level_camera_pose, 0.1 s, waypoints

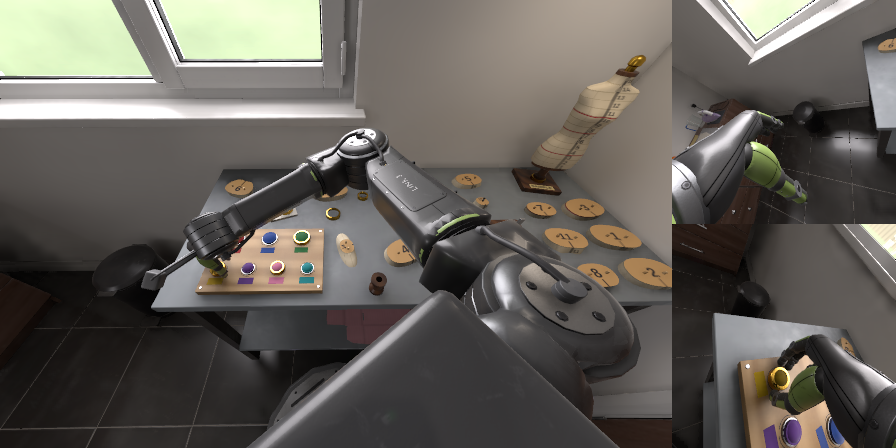R -293 489 280, 0 100 0, -78 0 63, 40, tips 15 19 124, 24 74 125, 6 74 125, -10 40 59, -21 39 54. L -572 161 13, 0 100 0, 57 0 -82, 96, tips 15 12 123, 21 -106 124, 4 -106 125, -13 -107 122, -28 -104 102. Base. Head -35 49. Camera 522, 0 76 65, 100 0 0
R427622320500600500422500563040t500500500i500500500m500500500r500500500l500500500 L357540253500600500557500418096t500500500i500500500m500500500r500500500l500500500 B500500500 E500500

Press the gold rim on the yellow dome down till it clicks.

R427621320500600500423501564039r500500503l500500504 E502500
